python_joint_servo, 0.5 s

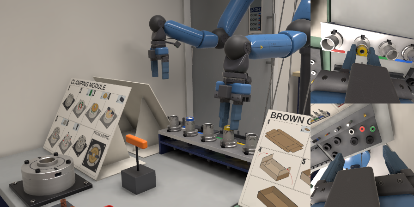R joints 3 28 83 0 -111 -3, 590 -246 240, 0 0 -100, 0 -100 0, 94. L joints 11 32 60 0 -82 3, 649 324 152, 17 4 -98, 24 -97 0, 29. Torso joints 785. Base. Camera 1239 1097 427, -41 -89 -21, -90 43 -5
right.servo_j([0.059, 0.484, 1.450, 0.000, -1.934, -0.059])
right.gripper.move(0.094)
left.servo_j([0.186, 0.552, 1.051, -0.007, -1.425, 0.056])
left.gripper.move(0.029)
torso.move(0.785)
base.move(0.000, 0.000, 0.000)

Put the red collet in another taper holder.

right.servo_j([0.059, 0.485, 1.449, 0.000, -1.934, -0.059])
left.servo_j([0.186, 0.552, 1.049, -0.007, -1.424, 0.056])
left.gripper.move(0.035)
